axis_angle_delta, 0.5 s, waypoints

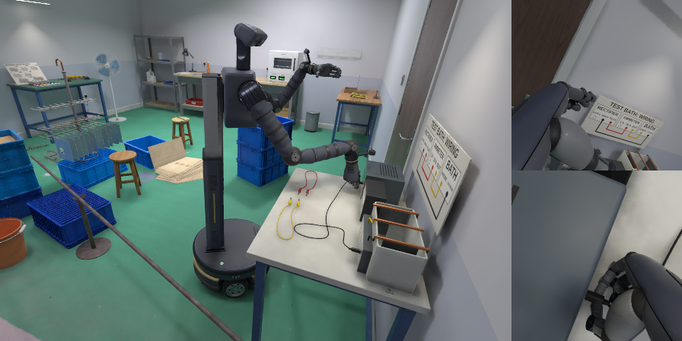R 649 -278 36, 59 32 -74, -42 -67 -62, 1, tips 16 35 106, 18 57 108, 7 45 63, -10 43 56, -22 42 51. L 524 43 553, -16 -95 -26, -93 24 -27, 96, tips 15 12 123, 21 -106 124, 4 -106 125, -13 -107 122, -28 -104 102. Base. Camera -120 -1410 699, 16 88 -44, 99 -16 4

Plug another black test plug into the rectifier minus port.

right position: -3.6 -0.3 2.5; rotation: -0.54 -0.22 0.82 2.5; gripper: 1.0; thumb: 0.0 -0.6 0.0; index: -0.1 0.9 -0.1; middle: 0.0 -0.1 0.5; ring: 0.0 -0.1 0.2; little: 0.0 -0.2 0.4
left position: 0.0 0.0 0.0
base: 0.0 0.0 0.0
